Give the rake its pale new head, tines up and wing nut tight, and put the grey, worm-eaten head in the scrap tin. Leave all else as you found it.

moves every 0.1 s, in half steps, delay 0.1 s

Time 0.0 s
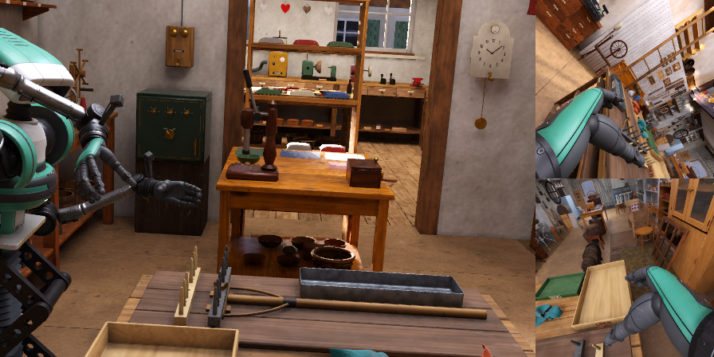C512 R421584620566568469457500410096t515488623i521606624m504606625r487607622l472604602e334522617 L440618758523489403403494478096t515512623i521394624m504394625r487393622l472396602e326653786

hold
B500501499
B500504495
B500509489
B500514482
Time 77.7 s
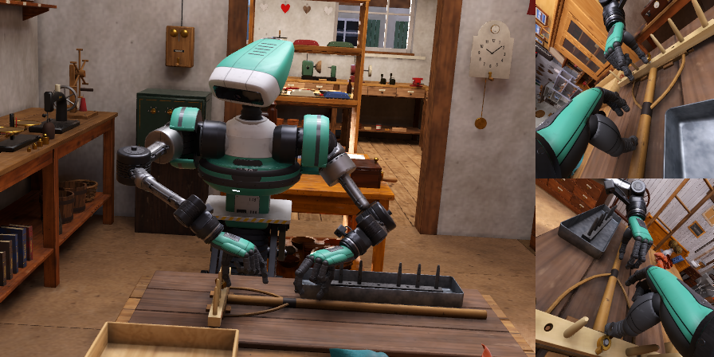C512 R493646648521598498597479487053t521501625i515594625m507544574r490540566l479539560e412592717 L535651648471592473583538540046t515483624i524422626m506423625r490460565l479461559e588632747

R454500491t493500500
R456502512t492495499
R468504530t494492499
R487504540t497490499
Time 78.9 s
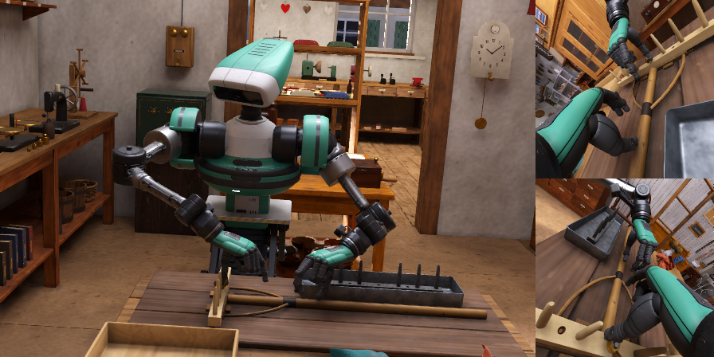C512 R494647651521598498597479487058t521496624i515594625m507544574r490540566l479539560e410593717 L535651648471592473584538540046t515484624i524422626m506423625r490460565l479461559e588632747

R473498462t495506501
R460500476t492503501e496496500
R452502495t490499500
R455502513t491494499
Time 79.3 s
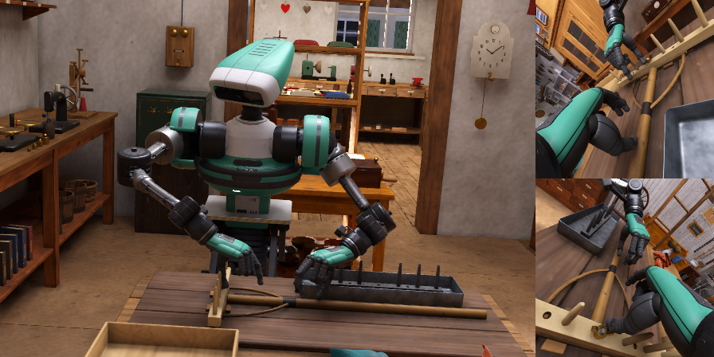C512 R489646646522598498597478487046t519508626i515594625m507544574r490540566l479539560e412593717 L535651648471592473583538540045t515483624i524422626m506423625r490460565l479461559e588633747

R467502532t494490498
R487502540t498489498
R510500543t502490499 Lt500504501
R530500532
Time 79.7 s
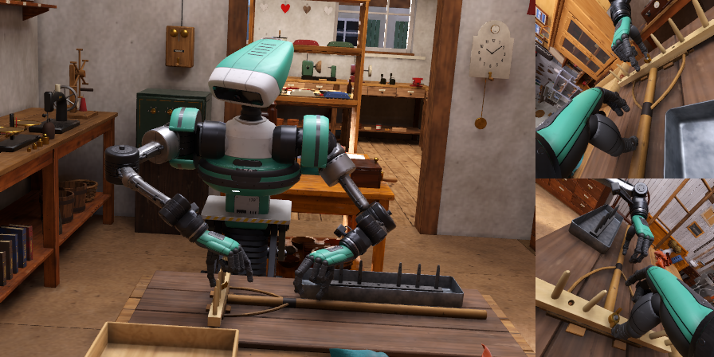C512 R484647652521598497597478487054t509500624i515594625m507544574r490540566l479539560e403593720 L535650648471592474584538540047t515484624i524422626m506423625r490460565l479461559e588633747

R540500519t506496500
R542500498t507501501 Lt501503500
R538500482t507503501
R525500467t505505501e543498481
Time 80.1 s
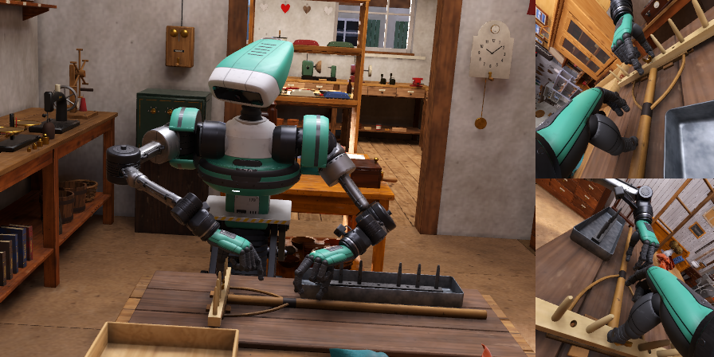C512 R492647654521598498597479487062t516492623i515594625m507544574r490540566l479539560e406593719 L535650648471592473584538540047t515484625i524422626m506423625r490460565l479461559e588632747

R507500457t502507501
R486498457t499507501
R470500463t494506501
R457500477t491502500 Lt501504500
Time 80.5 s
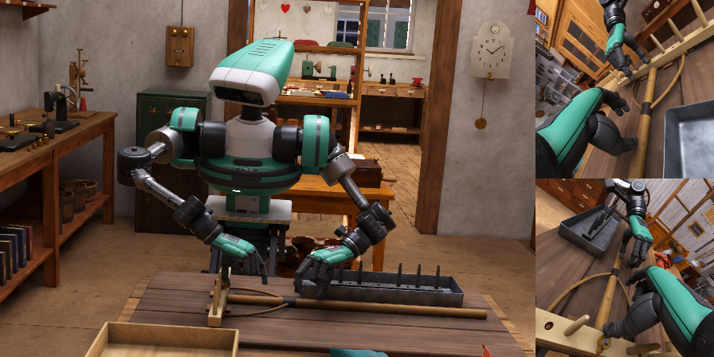C512 R492647648521598498597479487053t523502625i515594625m507544574r490540566l479539560e412593717 L535651648471592473583538540046t515483624i524422626m506423625r490460565l479461559e588632747

R451502497t489497500
R456502516t490492499
R471504533t494490499
R493502543t498491498 Lt501505500
